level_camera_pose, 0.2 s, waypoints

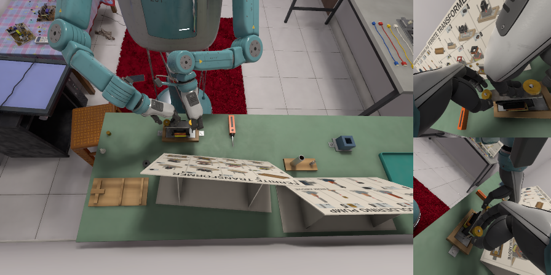R -114 655 369, 0 100 0, 100 0 4, 29, tips 15 25 124, 24 69 125, 7 69 125. L -17 654 371, -1 100 0, -49 0 87, 30, tips 15 -24 125, 24 -70 125, 6 -69 126. Base. Camera 1558, 5 90 42, 100 -6 0
R472664342500600500600500504029t500500500i500500500m500500500 L496664343499600500451500587030t500500500i500500500m500500500 B500500500

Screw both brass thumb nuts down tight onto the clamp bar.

R472665342500600500600500504030 L496664343500600500451500587031
